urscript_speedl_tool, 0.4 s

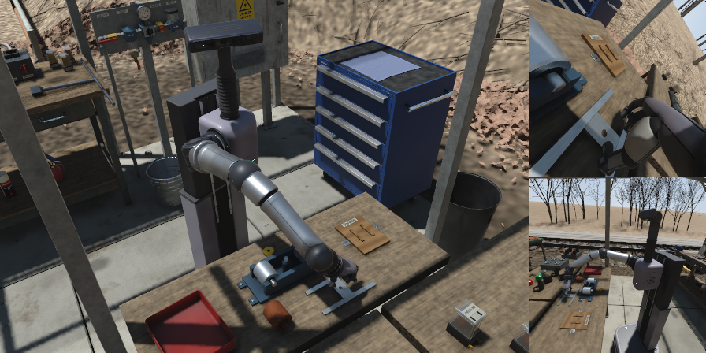R 178 981 809, 0 100 0, 85 0 52, 30, tips 13 10 91, 13 68 91, 5 37 62, -9 34 56. Base. Camera 1870, -3 59 81, 100 4 0

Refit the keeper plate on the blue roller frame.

speedl(in_tool([0.002, -0.001, 0.038, 0.02, 0.00, 0.00]), a=5)
rq_move(161)
set_thumb([0.000, 0.000, 0.000])
set_index([0.000, 0.000, 0.000])
set_middle([0.000, 0.000, 0.000])
set_ring([0.000, 0.000, 0.000])
set_base([0.000, 0.000, 0.000])
